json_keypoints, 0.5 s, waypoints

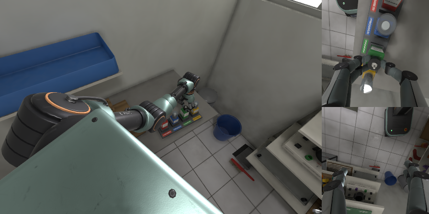R 376 -405 367, 0 0 -100, 0 100 0, 126, tips 0 -75 146, 12 74 147, -12 74 147. L 598 247 148, 0 -3 -100, 14 99 -3, 20, tips 0 19 145, 12 -18 146, -12 -19 146. Base. Head 40 55. Camera 109 44 875, 44 37 -82, 64 -77 0
{"right": {"points": [376.0, -404.8, 487.4, 375.7, -477.6, 367.2, 375.7, -331.5, 367.5], "thumb": [0.0, -74.9, 145.6], "index": [11.5, 73.7, 146.7], "middle": [-11.5, 73.7, 146.7]}, "left": {"points": [598.1, 250.6, 268.4, 600.8, 266.6, 147.8, 595.2, 227.0, 149.1], "thumb": [0.0, 18.7, 144.7], "index": [11.5, -18.1, 145.9], "middle": [-11.5, -18.8, 146.2]}, "base": [0.0, 0.0, 0.000], "head": [0.696, 0.961]}

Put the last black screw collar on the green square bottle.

{"right": {"points": [376.0, -404.5, 487.4, 375.7, -477.4, 367.3, 375.7, -331.3, 367.5], "index": [11.5, 73.6, 146.8], "middle": [-11.5, 73.6, 146.8]}, "left": {"points": [603.9, 249.1, 267.3, 613.6, 252.2, 147.0, 589.7, 243.5, 147.6], "thumb": [0.0, 3.9, 138.8], "index": [11.5, -7.8, 142.7], "middle": [-11.5, -5.0, 141.4]}, "head": [0.694, 0.961]}
